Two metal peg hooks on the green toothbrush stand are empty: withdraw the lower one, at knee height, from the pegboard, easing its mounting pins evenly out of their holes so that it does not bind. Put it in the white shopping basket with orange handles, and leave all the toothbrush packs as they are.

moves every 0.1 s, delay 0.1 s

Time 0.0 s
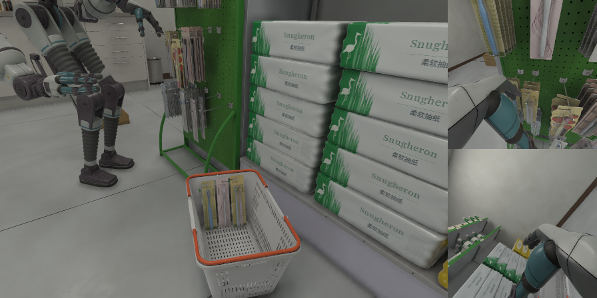C527 R395546469595496530530497405119t521486652i530630654m506630655e256482512 L408517621542589481458501409119t521514652i530370654m506370654e297493690

hold
Ri499500500m500498500
Ri497500500m500476498
Ri494500500m501446482
Ri493500499m502433454
Rm502452448
Rm502479463
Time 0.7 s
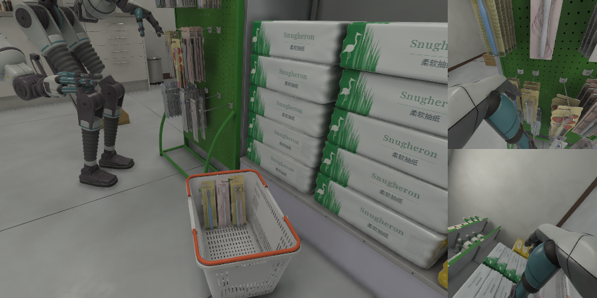C527 R395546470595496530530497405086t521486652i523626654m507559613e256482512 L408517621542589481458501409119t521514652i530370654m506370654e297493690

hold
Rm500498492
Ri499499500m500500494
R502499502499500499500t500503501i499496500 L498500499500501499500
R505497504498499498500t500507501i500493500 L496499498500503498500
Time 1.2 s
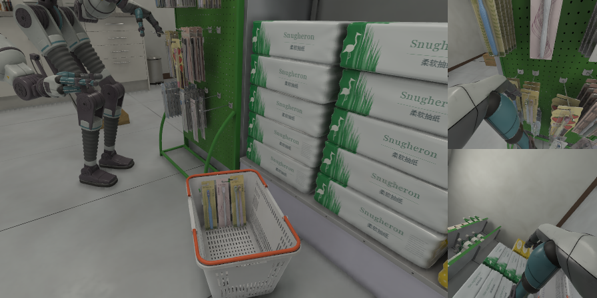C527 R395546470595496530530497405081t521487652i521621655m508554593e256482512 L408517621543588481457501410119t521514652i530370654m506370654e297493690

R510493509496498496500t500510501i500493499 L491498496500505497500
R514490512494496495500t500511501i500493499 L487497494500508496500
R520486517492495492500t500510500i500493499 L481497492500511494500
R524483521489494490500t500510500i500492500 L476497492500514492500
R529480525488493489500t500511500i500490500 L470498494499516491500
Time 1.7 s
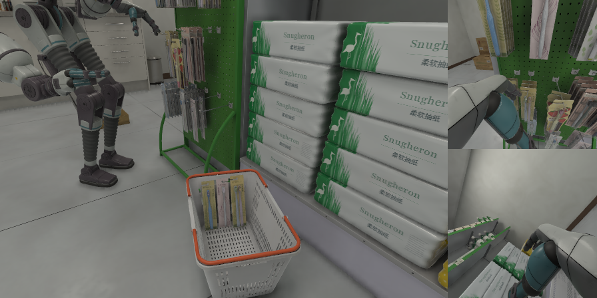C527 R403540477592489537535482408058t522503653i522609655m508555593e262486511 L401516617547585475444506417119t521514652i530370654m506370654e294486702

R530479526487493488500t500511500i500489500 L467498497498517491500
R531477527487492488500t500511500i500489500 L464500503496515492500
R531478527487492488500t500510500i500489500 L463503510494512494500
R532477527487492488500t500510500i501489500 L464506519493509496500
R532478527487492487500t500509500i501489500 L467509527492505498500e511453550
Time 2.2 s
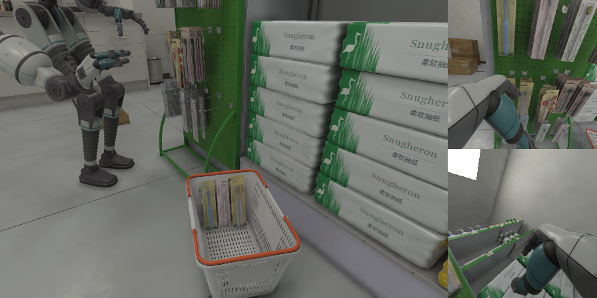C527 R418528491584481551539454420034t522519653i522592655m508554593e276492508 L383516619549577458428509432119t521514652i530370654m506370654e293465728

R532478527486492488500t500510500i501495500 L472510534492501501500
R532478526486492488500t500510500i500495500 L477511539493497503500
R532477527487492488500t500503499i500494499 L483512543494494503500
R532477527487492488500t501514497i502481496m500500497 L488512545496493503500
R531477527487492488500t500501500i500500501m500500501 L494511546499494501500
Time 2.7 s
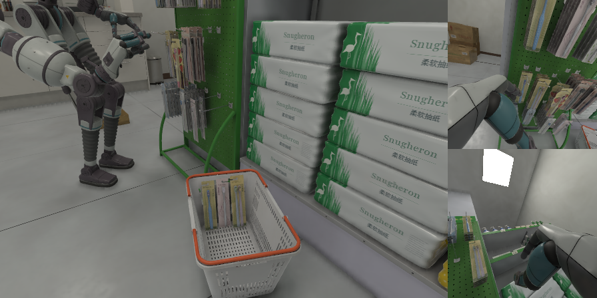C527 R433517506572478566535430438015t522531653i523579654m508554592e293497503 L372521639549572451430499428119t521514652i530370654m506370654e300444748

R532476526486492488500t500503500i500499500m500500501 L499508545501495499500
R532476526486492488500t499497502i498510502 L502507540502496498500
R532476527486492488500i499505500e542503491 L503505534504497497500
R531477527487492488500t500499500 L503504525504498497500
R530477526487492489500 L503502517504499497500
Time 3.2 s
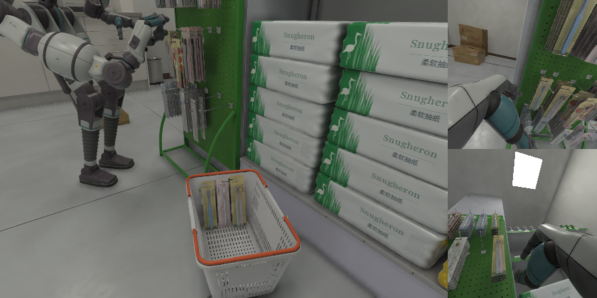C527 R449505520558481580525411461016t521533654i523583655m508555593e314499498 L373524657554572456434503425119t521514652i530370654m506370654e307432757

R527479522489493490500 L503501510503499497500
R523483518490495492500
R517488514493496494500 L500500501
R512491510495497496500
R506495506497498498500
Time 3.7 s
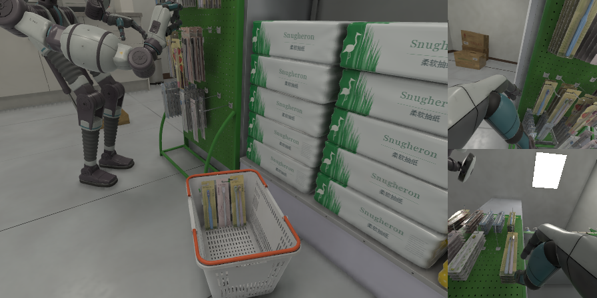C527 R459498530548487587515404477016t521533653i523584655m508555593e329498495 L374524660556571458435506424119t521514652i530370654m506370654e308431757

hold
R500499500
hold
hold
R500501500 L500501500
R500503500 L500503500
